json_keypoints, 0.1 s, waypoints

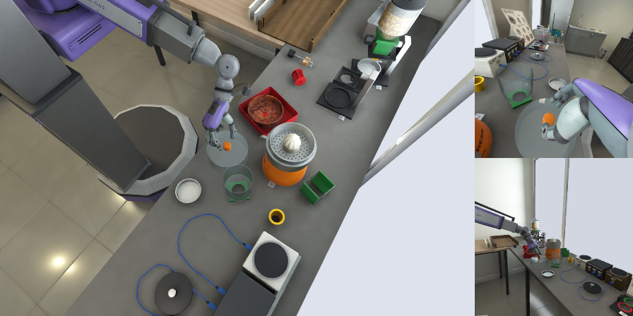R 28 -596 102, -11 -44 -89, -97 25 0, 41, tips 15 20 122, 24 77 123, 6 76 123, -9 31 78, -18 32 70. Base. Camera -296 -878 849, 35 26 -90, 56 -83 -2
{"arm": {"points": [41.2, -542.8, 208.4, 57.5, -603.5, 101.7, -1.8, -588.2, 101.5], "thumb": [15.4, 20.1, 121.9], "index": [23.8, 76.8, 123.0], "middle": [6.1, 75.8, 122.7], "ring": [-8.5, 31.4, 78.3], "little": [-18.1, 32.4, 70.3]}, "base": [0.0, 0.0, 0.000]}

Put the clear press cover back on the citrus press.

{"arm": {"points": [39.6, -543.3, 187.3, 56.0, -603.0, 80.2, -2.7, -588.4, 80.1], "thumb": [14.4, 20.1, 121.9], "index": [23.8, 73.5, 123.0], "middle": [6.1, 73.5, 122.7], "ring": [-8.6, 31.2, 77.9], "little": [-17.6, 32.8, 70.8]}, "base": [0.6, 0.2, 0.000]}
